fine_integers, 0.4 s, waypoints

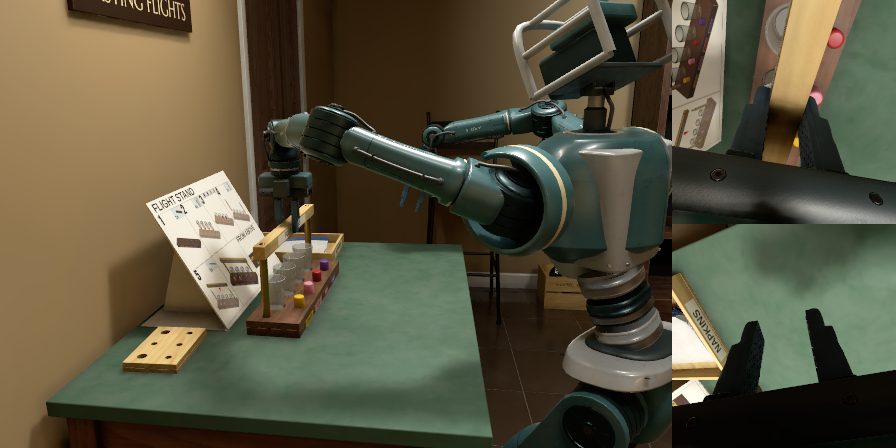R 623 -160 138, 24 18 -95, -78 -54 -30, 35. L 556 314 174, 1 -1 -100, -78 -62 0, 23. Base. Camera -461 1009 488, 75 -62 -25, -64 -77 -3
62266,-16032,13765,-25315,13226,-1898,3503,55634,31366,17391,28275,-13589,122,2318,0,0,0

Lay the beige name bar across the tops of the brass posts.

62294,-16023,13776,-25316,13226,-1898,3503,55609,31346,17294,28252,-13579,-6,6018,-5,21,-2
